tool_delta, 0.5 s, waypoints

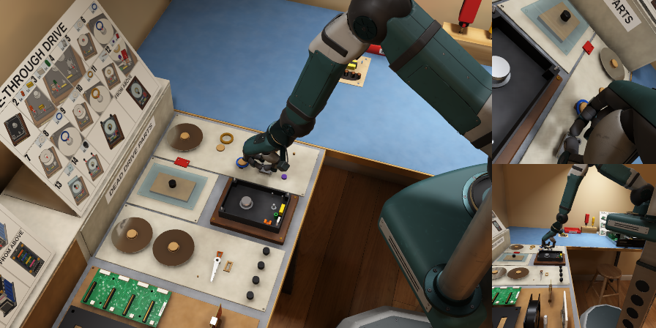R 45 1121 867, 20 98 2, -88 17 44, 0, tips 17 37 107, 19 56 108, 6 43 74. Base. Camera 1145, 0 79 62, 100 0 0

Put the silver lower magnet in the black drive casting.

R495500498500497497523t499484500i498518499m500500500 B500500500
